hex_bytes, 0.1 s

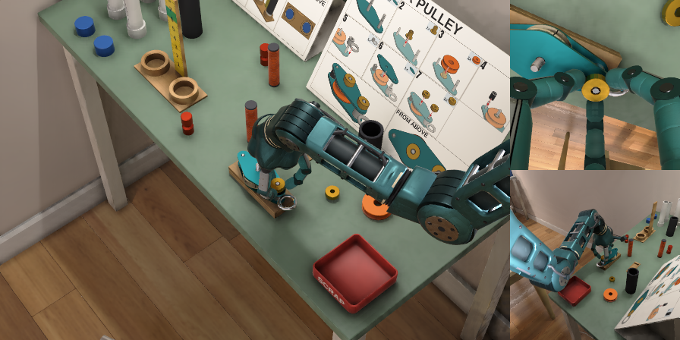R 3 1250 915, 0 100 0, 54 0 -84, 24, tips 0 -20 152, 18 10 152, -17 10 152. Base. Camera 1316, -2 80 60, 100 3 0

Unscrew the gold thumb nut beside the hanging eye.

7FF7FF8058077FBA35D288007E78048148158047ED818805800800800
